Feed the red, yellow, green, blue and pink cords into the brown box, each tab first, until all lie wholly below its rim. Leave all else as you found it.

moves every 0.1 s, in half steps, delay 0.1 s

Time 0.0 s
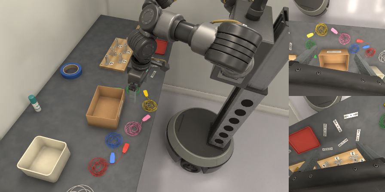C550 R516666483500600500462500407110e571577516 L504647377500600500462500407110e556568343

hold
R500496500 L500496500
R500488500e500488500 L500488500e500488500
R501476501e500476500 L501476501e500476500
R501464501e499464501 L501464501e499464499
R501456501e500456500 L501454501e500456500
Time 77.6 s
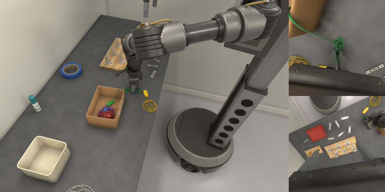C550 R516618483500600500462500407110e571529516 L498698424500600500488500599006e510590378

hold
hold
L500500500
L500486500500504500500
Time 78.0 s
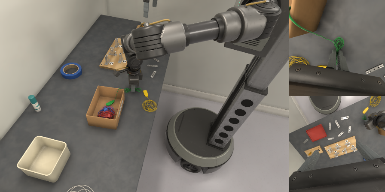C550 R516618483500600500462500407110e571529516 L498697424500600500488500599006e510590378

L500468500500510500500
L500438500499516501500
L500414500499522501500
L500398500499526501500
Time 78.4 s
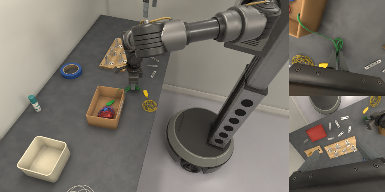C550 R516618483500600500462500407110e571529516 L498689424499600500496500600006e510583375

L497394494499530501500e507428480
L484394482499530501500e513424471
L471400469499532501500e518430465
L459410455500530500500e522440463
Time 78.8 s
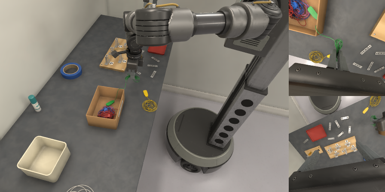C550 R516618483500600500462500407110e571529516 L496668422497600500517501599006e513568370

L451418447499530501500e523450462
L446422441499530501500
L443424441499530501500
L443424441499530501500
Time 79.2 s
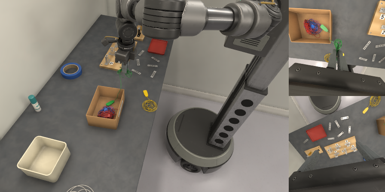C550 R516618483500600500462500407110e571529516 L486651412496600500537501593006e518559362

L443424441497530503500
L449430443496528502490
L452436449497524500500
L463448461499520501500
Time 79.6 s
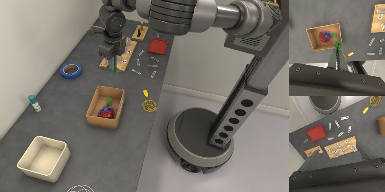C550 R516618483500600500462500407110e571529516 L476638401496600500553502585006e520554359

L475464474499514501500
L488482486
L496494496
hold
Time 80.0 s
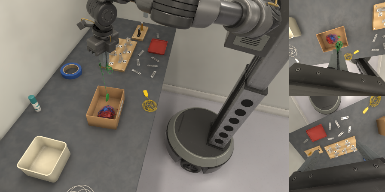C550 R516618483500600500462500407110e571529516 L470630395495600500561503579003e521551360

hold
hold
hold
hold
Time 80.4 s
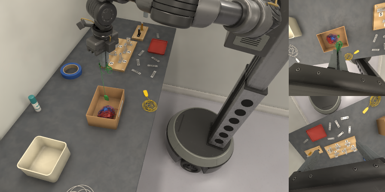C550 R516618483500600500462500407110e571529516 L470630395495600500561503579003e521551360

hold
hold
hold
hold
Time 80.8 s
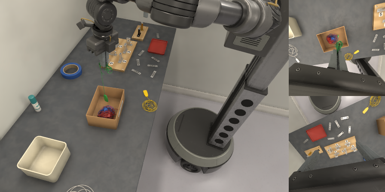C550 R516618483500600500462500407110e571529516 L470630395495600500561503579003e521551360

hold
hold
hold
hold
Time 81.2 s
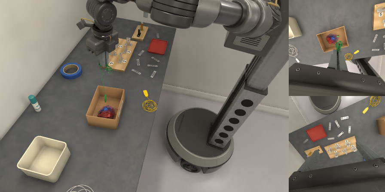C550 R516618483500600500462500407110e571529516 L470630395495600500561503579003e521551360

hold
hold
L500514500
L500530500
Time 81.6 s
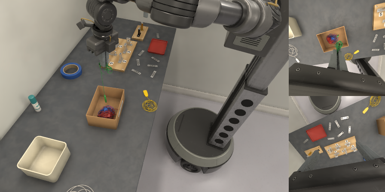C550 R516618483500600500462500407110e571529516 L470630395495600500561503579003e521551360

L501554499e493524499
L500574500501502499500e490530502
L500592500
L500602500500500497500
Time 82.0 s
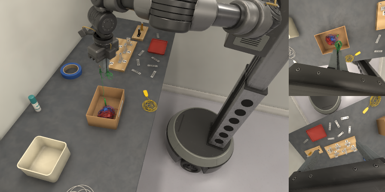C550 R516618483500600500462500407110e571529516 L470642395496600500562503578003e519557360

L501608499
L501608501500500497500e483574507
L501608501e486574506
L500606500501500499500e487566515
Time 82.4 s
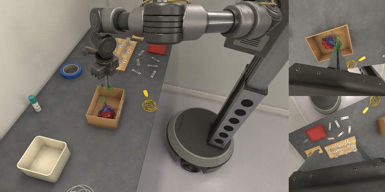C550 R516618483500600500462500407110e571529516 L470664395498600499562502579003e515571363

L500598500501500499500
L501584499
L500562500
L500544500500500500540
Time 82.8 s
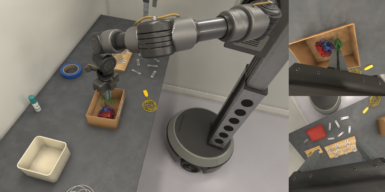C550 R516618483500600500462500407110e571529516 L470683395500600500562500579003e513581366

L500522500
L501510501
hold
hold
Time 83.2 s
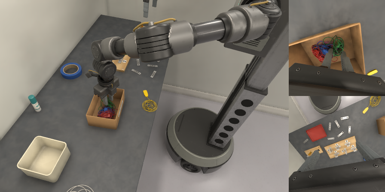C550 R516618483500600500462500407110e571529516 L470688395500600500562500579040e513583367

hold
hold
hold
hold
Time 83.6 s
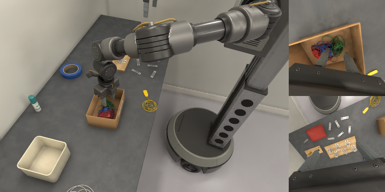C550 R516618483500600500462500407110e571529516 L470688395500600500562500579043e513583367

hold
hold
hold
L500482500
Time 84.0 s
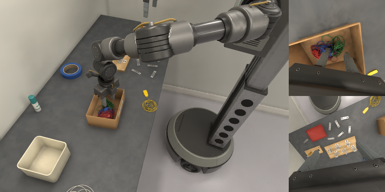C550 R516618483500600500462500407110e571529516 L470688395500600500562500579043e513583367

L501462501
L504434504
L513416506500502500500
L534420519500512500500
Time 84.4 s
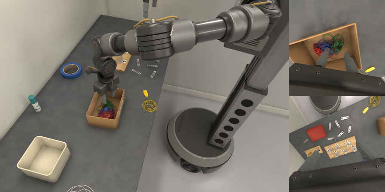C550 R516618483500600500462500407110e571529516 L470681395500600500562500579043e514579365

L557440532501522499500
L580468545500530497500
L592490553499534499500e505486491
L599506557499536499500e499492504
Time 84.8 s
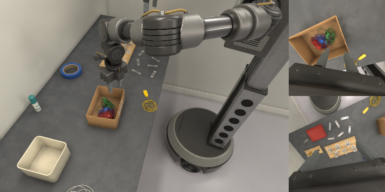C550 R516618483500600500462500407110e571529516 L480668401500600500571500570043e517572360

L598516556501538499500e495500512
L595532553501538499500
L589546551501538499500
L577562546501536499500
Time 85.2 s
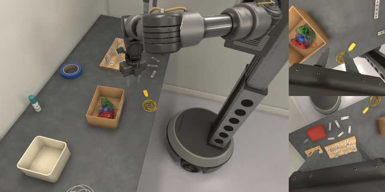C550 R516618483500600500462500407110e571529516 L502673413499600500589501546043e515573363

L561566536500534500500
L545558527500526500500
L531542517501518499500
L515522508
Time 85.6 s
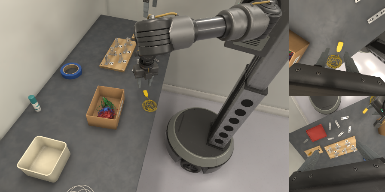C550 R516618483500600500462500407110e571529516 L514685420500600500596500526043e512581370

L507506501500502500500
hold
L500500500
hold
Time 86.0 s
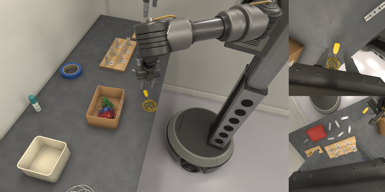C550 R516618483500600500462500407110e571529516 L515686420500600500597500524043e512582370

L500506500
L500516497
L501528496
L501540496
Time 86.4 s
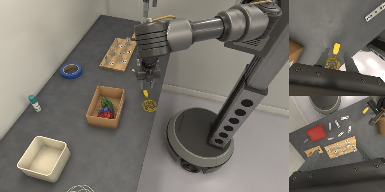C550 R516618483500600500462500407110e571529516 L515689420500600500597500524043e512584370

L501542499
L500536500
L500522500
L503510500
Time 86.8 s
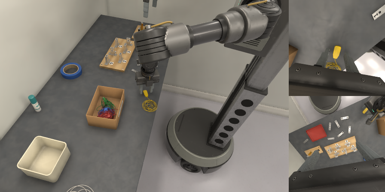C550 R516618483500600500462500407110e571529516 L515696419500600500597500524043e512589371

L501504501500500500460
L500502500500500500460
L500502500500500500460
L500500500500500500468
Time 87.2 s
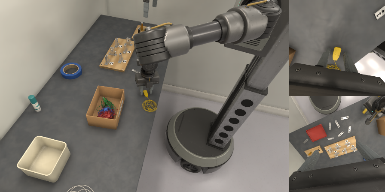C550 R516618483500600500462500407110e571529516 L515697419500600500597500524025e512590371

hold
hold
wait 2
L500484500
L497466497500498500500
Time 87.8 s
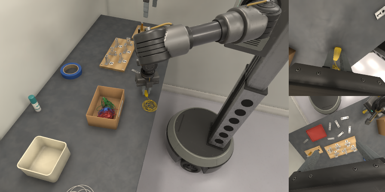C550 R516618483500600500462500407110e571529516 L515697419500600500597500524019e512590371

L488442492500494500500
L478426486500488500500
L465412479500484500500
L455412473500482500500
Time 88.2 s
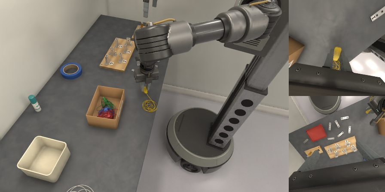C550 R516618483500600500462500407110e571529516 L512685417500600500595500530019e514580365

L441420463500480500500
L430438456499478499500
L419460449499478499500
L412478445500480500500
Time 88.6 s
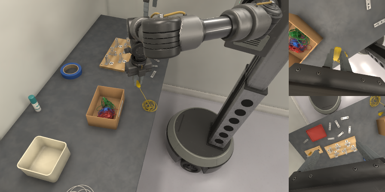C550 R516618483500600500462500407110e571529516 L499670410500600500590500543019e517572358

L408490444499480501500
L408496444499482501500e497494506
L414500446499482501500
L421500450499484501500
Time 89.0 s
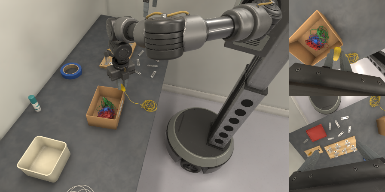C550 R516618483500600500462500407110e571529516 L481668398501600500584499555019e517572359

L440500462499488501500
L459500474499492501500
L478500488
L493500496
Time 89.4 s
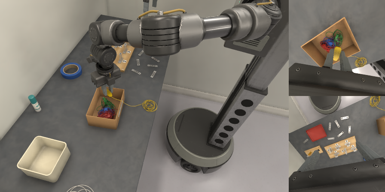C550 R516618483500600500462500407110e571529516 L470668392500600500579500561019e516572361

hold
hold
hold
hold
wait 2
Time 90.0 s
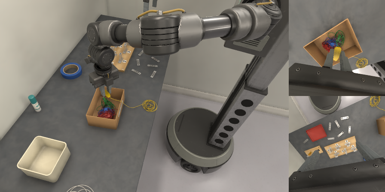C550 R516618483500600500462500407110e571529516 L469668391500600500579500561019e516573361

L501512501
L501526501
L501548499
L499562499
L500570500
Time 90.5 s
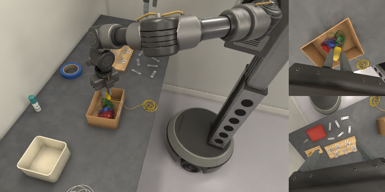C550 R516618483500600500462500407110e571529516 L469675391500600499579500562019e515578363

L500568500501500501500
L501556499
L501540499501498501519
L501520501
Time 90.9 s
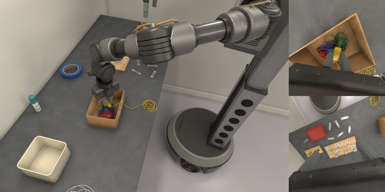C550 R516618483500600500462500407110e571529516 L469688391500600500579500562019e514585365

L500508500500500500500
hold
hold
hold
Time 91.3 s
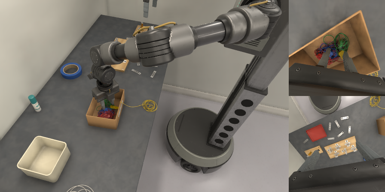C550 R516618483500600500462500407110e571529516 L469690391500600500579500562038e514586366

hold
hold
hold
hold
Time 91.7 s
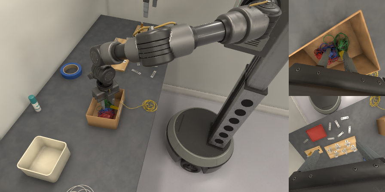C550 R516618483500600500462500407110e571529516 L469690391500600500579500562038e514586366

hold
hold
hold
hold
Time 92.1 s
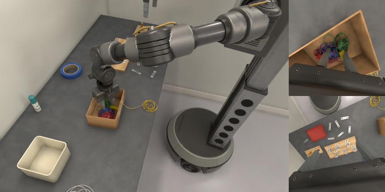C550 R516618483500600500462500407110e571529516 L469690391500600500579500562038e514586366

L501484501
L501462501
L501434501
L509414502500498500540
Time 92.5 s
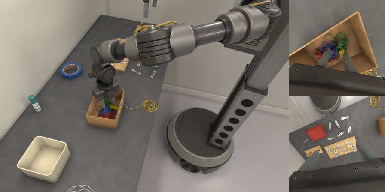C550 R516618483500600500462500407110e571529516 L469685391500600500579500562038e515581364

L533414505500494500540e519444461
L563428511500490500540e527452452
L590456514499486499540
L606484517499482499535
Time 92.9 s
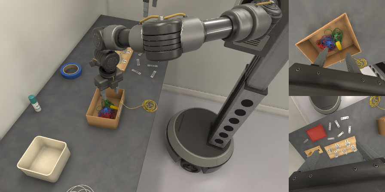C550 R516618483500600500462500407110e571529516 L478669392499600500575500566066e520572354

L613506518501480499500
L613520518501478499500
L606536517500478497500
L600550517500480497500
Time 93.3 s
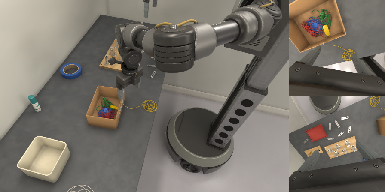C550 R516618483500600500462500407110e571529516 L497670395499600500567500574094e524574347

L587562517501482499500e499532499
L574564513500482500500
L556554510500486500500
L540540506501490499500
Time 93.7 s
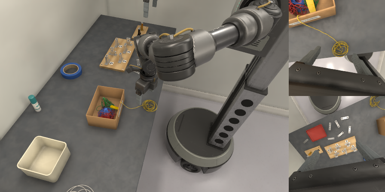C550 R516618483500600500462500407110e571529516 L516683398500600500555501583094e524582347

L520520505
L507506501
hold
hold
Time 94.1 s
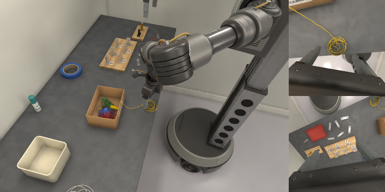C550 R516618483500600500462500407110e571529516 L520686399500600500553500585094e524584347

L499512501500500500494
L499526501
L499538501
L500542500
